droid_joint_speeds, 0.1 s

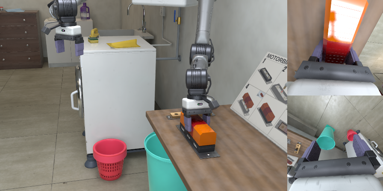R joints 56 32 -64 94 62 -97 54, 536 -163 272, 0 0 -100, 0 -100 0, 94. L joints 13 4 17 79 -6 -82 26, 494 394 56, 16 15 -98, 68 -73 0, 57. Torso joints 596. Base. Camera 1413 699 532, -81 -47 -35, -51 86 2

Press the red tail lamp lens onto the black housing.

[0.00, 0.00, 0.00, 0.00, 0.00, 0.00, 0.00, 0.00, 0.00, 0.00, 0.00, -0.13, 0.00, 0.13, 0.01, 0.49, -0.001, 0.000, 0.000, 0.00]
